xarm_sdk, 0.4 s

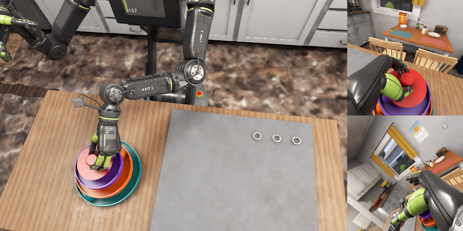R 455 -231 442, 22 98 -5, 96 -21 17, 96, tips 15 -12 123, 21 106 124, 4 106 125, -13 107 122, -28 104 102. L 693 -38 168, 47 -52 -71, -79 -61 -8, 32, tips 14 -23 124, 24 -71 125, 4 -70 124, -10 -43 56, -22 -42 51. Base. Camera 859 327 939, -42 -16 -89, -19 98 -9
right.set_servo_cartesian([454.8, -231.0, 442.4, 105.2, -79.6, 152.5])
right.set_gripper_position(850)
right.move_thumb(14.9, -12.0, 123.1)
right.move_index(21.1, 105.7, 124.2)
right.move_middle(3.9, 106.3, 125.3)
right.move_ring(-12.5, 106.7, 121.6)
right.move_little(-28.2, 104.4, 102.2)
left.set_servo_cartesian([693.3, -37.5, 168.1, -173.5, -44.2, -56.9])
left.set_gripper_position(282)
left.move_thumb(14.4, -23.4, 123.7)
left.move_index(24.4, -70.6, 124.9)
left.move_middle(4.0, -69.9, 124.3)
left.move_ring(-10.4, -43.1, 55.6)
left.move_little(-22.0, -41.9, 50.9)
base.move(0.0, 0.0, 0.0)

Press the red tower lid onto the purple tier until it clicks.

right.set_servo_cartesian([454.2, -230.9, 442.5, 105.5, -79.6, 152.2])
left.set_servo_cartesian([691.9, -37.2, 162.4, -173.5, -44.2, -56.9])
left.set_gripper_position(154)
left.move_thumb(18.8, -49.3, 115.7)
left.move_index(22.5, -57.6, 121.9)
left.move_middle(5.3, -57.9, 120.2)
left.move_ring(-10.6, -42.8, 55.8)
left.move_little(-21.5, -41.7, 51.0)
base.move(-0.1, 0.0, 0.0)
